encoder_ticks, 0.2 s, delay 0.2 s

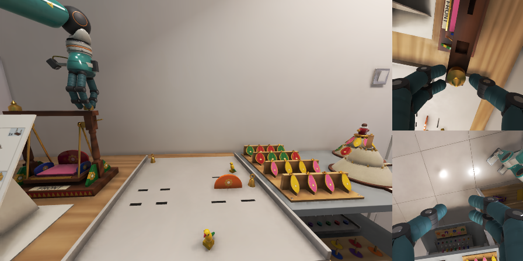R joints 3 146 -3 104 -35 70 56, 363 -407 328, 1 1 -100, -65 76 0, 29, tips 0 -24 145, 12 23 146, -12 23 147. L joints 78 132 -76 97 -66 88 42, 225 629 288, 0 0 -100, 52 85 0, 30, tips 0 24 145, 12 -23 146, -12 -23 146. Torso joints 479. Base. Head 46 11. Camera 173 67 288, 68 70 -20, 72 -70 0
2087,3707,2012,3227,1648,2849,2683,29,0,-24,145,12,23,146,-12,23,147,2936,3549,1178,3149,1300,3051,2531,30,0,24,145,12,-23,146,-12,-23,146,479,0,0,2048,2569,2179

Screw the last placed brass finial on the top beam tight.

2094,3707,2009,3228,1647,2850,2683,30,0,-24,146,12,23,146,-12,23,147,2870,3561,1214,3149,1328,3026,3129,29,0,22,145,12,-22,146,-12,-21,146,478,0,0,2048,2567,2179
